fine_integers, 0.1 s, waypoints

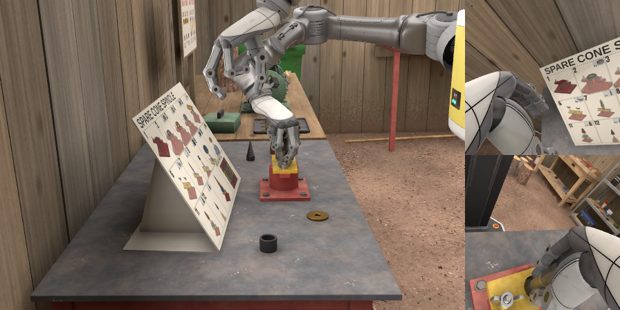R 520 -84 95, -2 1 -100, -64 77 2, 15, tips 16 33 134, 26 63 135, 7 65 134, -11 47 60. L 619 190 308, 0 -1 -100, -94 -35 0, 54, tips 13 -16 134, 25 -86 136, 7 -86 135, -11 -44 72. Base. Camera 593 1168 474, 4 -96 -29, -100 -3 -3
51988,-8441,9489,10575,-29394,-304,1483,1575,3322,13361,2599,6342,13505,663,6507,13382,-1069,4692,6030,61880,19001,30822,25787,-17837,27,5393,1292,-1598,13378,2546,-8594,13555,686,-8629,13541,-1084,-4351,7153,0,0,0

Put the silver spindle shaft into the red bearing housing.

52031,-8628,7929,10548,-29368,-242,23,1771,5727,12609,2306,5253,13115,615,5495,13011,-1068,4698,6029,62103,18879,30736,25765,-17820,-34,5372,1252,-1567,13382,2638,-8681,13553,682,-8657,13537,-1084,-4322,7086,53,1,0
